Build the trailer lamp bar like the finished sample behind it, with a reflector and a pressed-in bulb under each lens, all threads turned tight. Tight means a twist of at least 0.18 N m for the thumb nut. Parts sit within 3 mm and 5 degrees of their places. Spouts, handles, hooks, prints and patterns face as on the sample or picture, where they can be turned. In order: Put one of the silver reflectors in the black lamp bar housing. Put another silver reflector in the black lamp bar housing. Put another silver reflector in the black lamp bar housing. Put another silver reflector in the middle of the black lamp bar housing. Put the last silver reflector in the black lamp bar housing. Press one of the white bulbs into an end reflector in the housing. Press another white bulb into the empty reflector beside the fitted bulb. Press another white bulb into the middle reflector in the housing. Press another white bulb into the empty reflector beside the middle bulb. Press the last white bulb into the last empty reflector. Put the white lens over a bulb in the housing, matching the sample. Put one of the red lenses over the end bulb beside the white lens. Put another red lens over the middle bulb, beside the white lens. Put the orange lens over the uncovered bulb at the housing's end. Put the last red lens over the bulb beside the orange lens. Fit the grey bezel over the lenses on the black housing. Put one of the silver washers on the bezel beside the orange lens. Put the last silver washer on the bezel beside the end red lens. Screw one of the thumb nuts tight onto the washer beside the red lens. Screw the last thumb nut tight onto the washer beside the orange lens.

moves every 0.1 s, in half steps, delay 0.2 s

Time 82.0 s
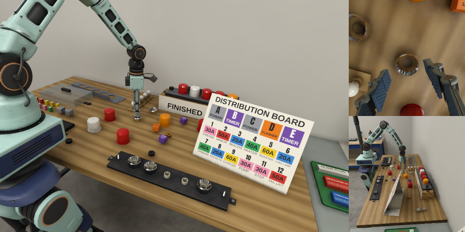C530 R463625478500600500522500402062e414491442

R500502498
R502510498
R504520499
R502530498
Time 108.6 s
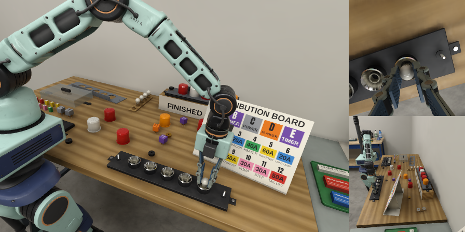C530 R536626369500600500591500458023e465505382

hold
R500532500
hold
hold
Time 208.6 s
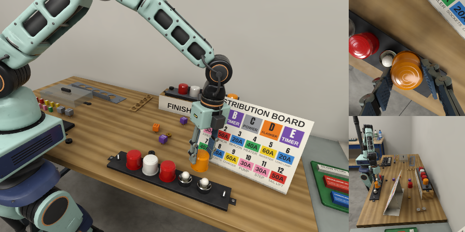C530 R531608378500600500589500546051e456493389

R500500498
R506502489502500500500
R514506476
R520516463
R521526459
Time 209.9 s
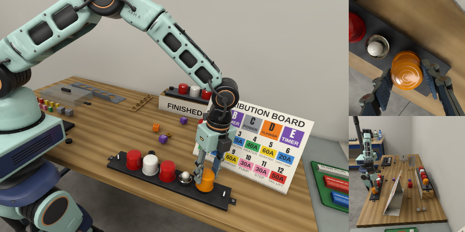C530 R536621369500600500589500546051e464503383

R500510500
hold
hold
R500500500500500500510
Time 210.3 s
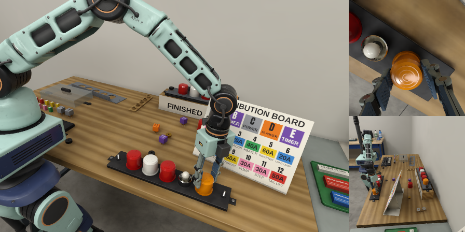C530 R536625369500600500589500546051e465505384

hold
hold
hold
hold
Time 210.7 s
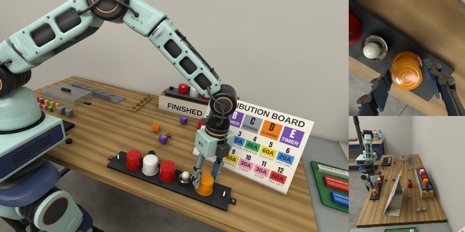C530 R536625369500600500589500546062e465505384

hold
R500488500
R500472502
R494458509500504500500
R486454522500508500508
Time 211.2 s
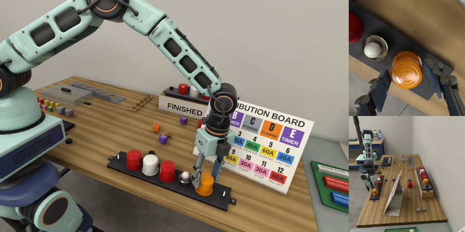C530 R536623369500600500589500546062e465504384

R470460546502518500500
R459472568502526502500
R452484583502530502500
R453494588502532502500
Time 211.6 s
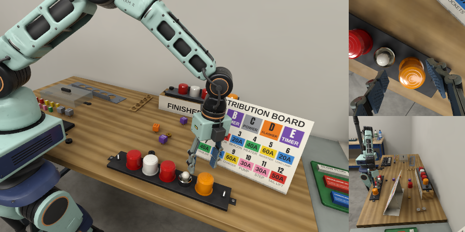C530 R533615374500600501592499539070e460497387

R457500590502534502500
R460502595502534500500
R468502596502532500500
R474500599502534502500
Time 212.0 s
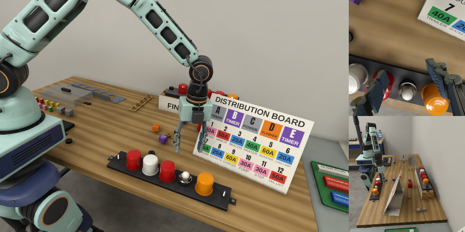C530 R522613396500600503599500512070e452491398

R482498598502534502500e478502559
R490496602502534500500
R500494603502534498500
R510492601502532498500
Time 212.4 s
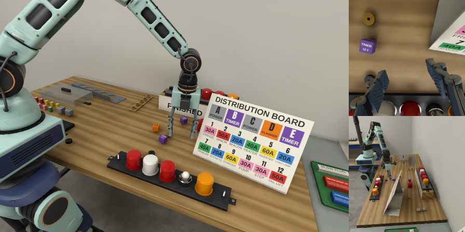C530 R516613418501600504599500486070e447489409

R520490601504532499500
R529490596504534499500
R540492592506534499500
R548494589507534497500
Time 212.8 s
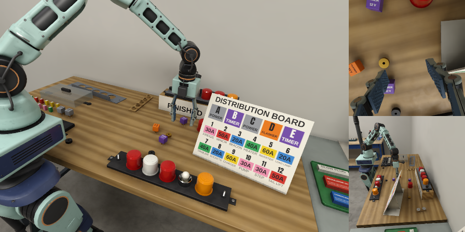C530 R519611438502600505594500465070e444493421

R563500577505532495500
R574508567505532495500
R580522543505530495500
R576532520505526495500
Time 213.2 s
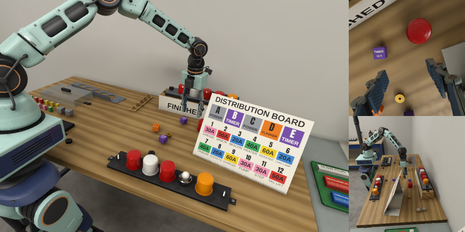C530 R531610460506599508580500439070e448504429

R554530503505518497500
R531526497502510498500
R515514496
R504504499
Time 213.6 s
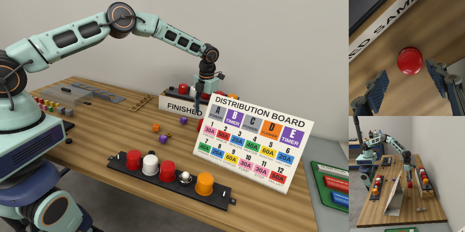C530 R544615464509599509569500427070e457521431

hold
hold
R502512500
R504524501
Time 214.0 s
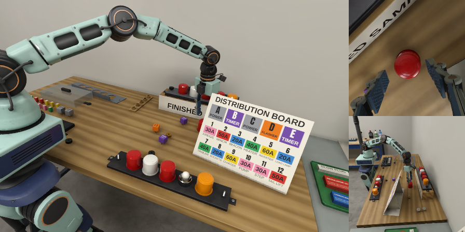C530 R546617464510599509568500426070e459523431

R506536501
R506540503
R502536502
R502526502
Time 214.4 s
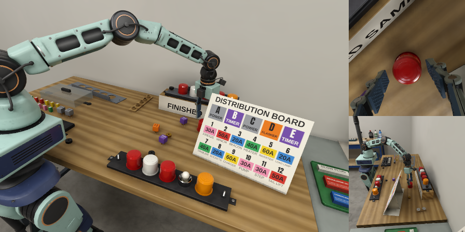C530 R547623464510599509568500426070e460526431

R502512500
hold
R500500500
R500500500500500500478
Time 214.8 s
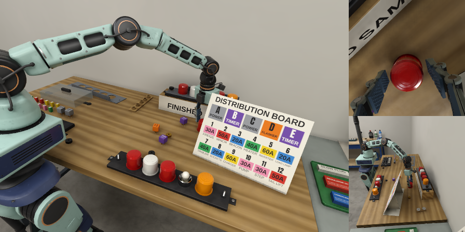C530 R547628464510599509568500426070e461530431

hold
R500500500
hold
hold
hold
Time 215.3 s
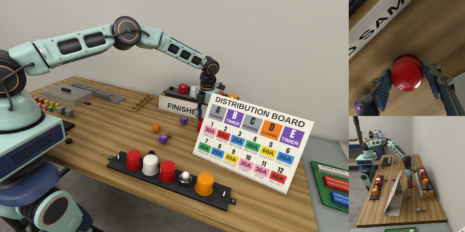C530 R547628464510599509568500426052e461530431

R500500500500500500494
hold
hold
hold
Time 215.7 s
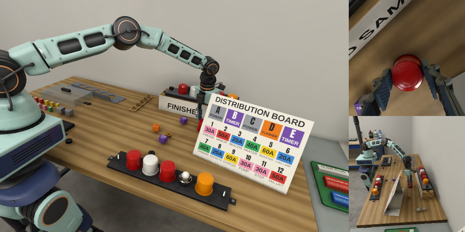C530 R547628464510599509568500426052e461530431

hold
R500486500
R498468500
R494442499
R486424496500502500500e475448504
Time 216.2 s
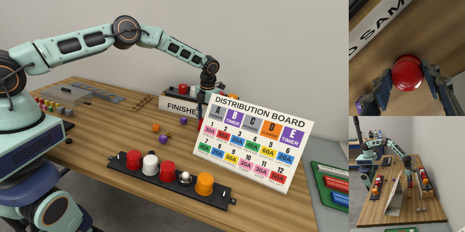C530 R547626464510599509568500426052e461529431

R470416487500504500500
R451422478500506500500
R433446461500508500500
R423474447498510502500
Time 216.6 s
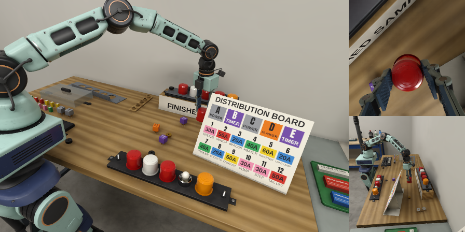C530 R542609463511599510566500425052e455517431

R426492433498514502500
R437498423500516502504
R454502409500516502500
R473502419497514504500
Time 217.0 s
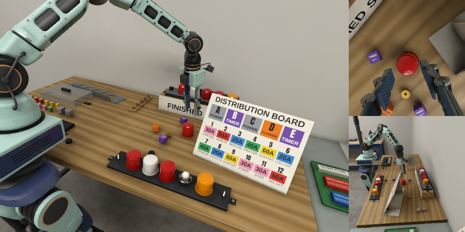C530 R527604450513599509559500419046e442497429

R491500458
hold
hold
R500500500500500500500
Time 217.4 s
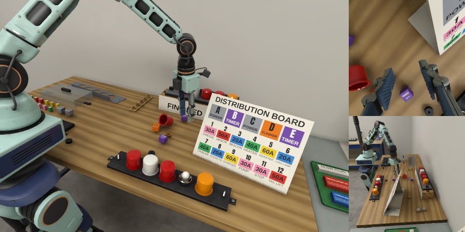C530 R521604437512599507552500415047e438489423

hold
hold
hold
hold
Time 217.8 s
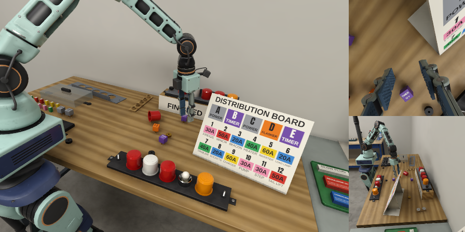C530 R521604437512599507552500415047e438489423

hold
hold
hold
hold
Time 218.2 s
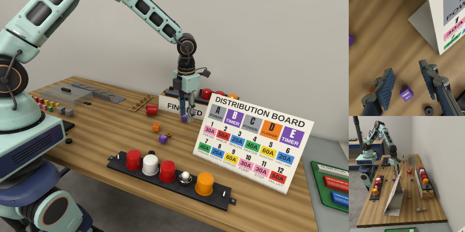C530 R521604437512599507552500415047e438489423

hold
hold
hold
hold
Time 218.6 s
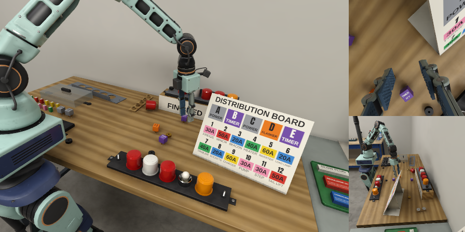C530 R521604437512599507552500415047e438489423

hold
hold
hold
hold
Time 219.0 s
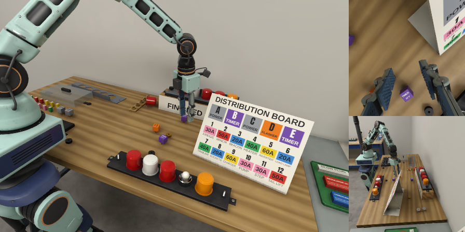C530 R521604437512599507552500415047e438489423

hold
R500500510500494500500
R500500522500486500497
R502500539500478500500
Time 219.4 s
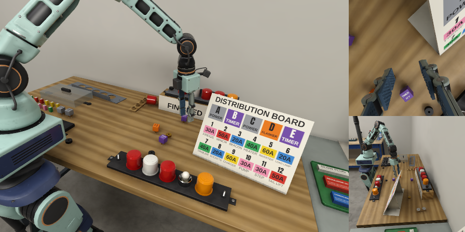C530 R522604437512599507553500415047e438489423

R504500553500470500500
R504500563500466500500
R504500565500464500500
R504500565500462500500
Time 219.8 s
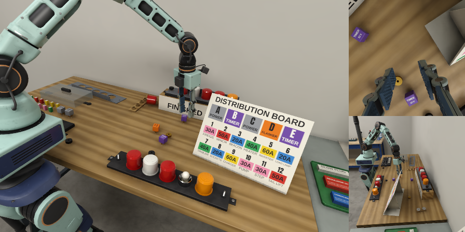C530 R522604447510599509568500427044e439491424

R503500567502462500500
R503502567502462500500
R506502566502462500500
R504512565500462500500
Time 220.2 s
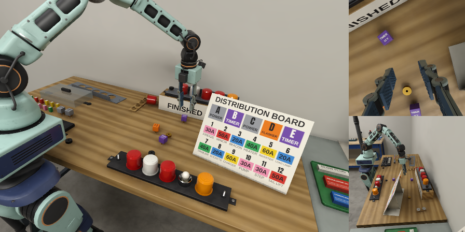C530 R523604461507599512586500449044e442496427

R504526561500466498500
R502552551502472498500
R503570533502482500500
R501564516500490500500
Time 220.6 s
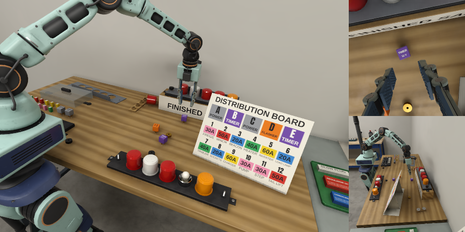C530 R524608476504599513597500474044e447504431

R501544506
R500520502
hold
hold
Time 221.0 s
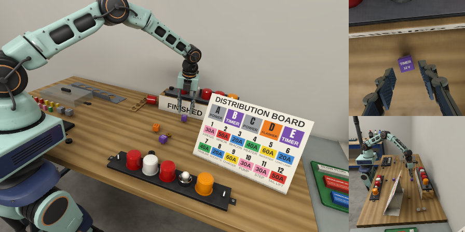C530 R524620479503599513598500481044e451513434

R500500500
R500502500
R500510502
R499520504
R499530504
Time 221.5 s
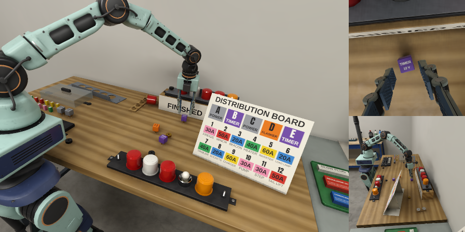C530 R524620479503599513598500481044e451513434

R501534504
R501528504
R499522504
R500512502
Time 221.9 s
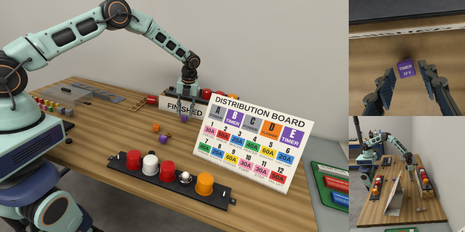C530 R524627480503599513598500481044e452516435

hold
hold
R500500500500500500479
hold
hold
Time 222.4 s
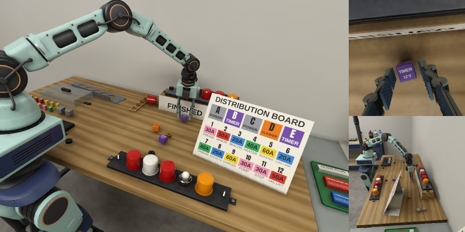C530 R524629480503599513598500481044e453518435

hold
hold
hold
R500500500500500500494
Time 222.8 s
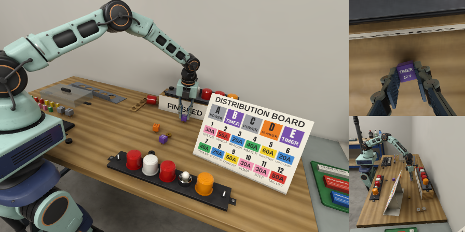C530 R524629480503599513598500481027e453518435

hold
hold
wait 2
R498496498500506500500
R499492494500514500500e489490506
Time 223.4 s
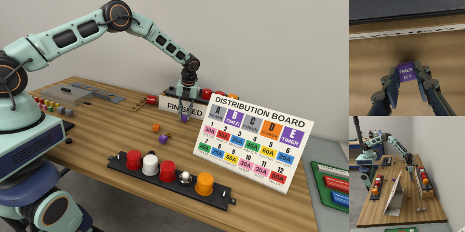C530 R524629480503599513598500481027e453518435

R499490492500524500500
R498494489500530500500
R498498488500532500500
R498498489500532500500
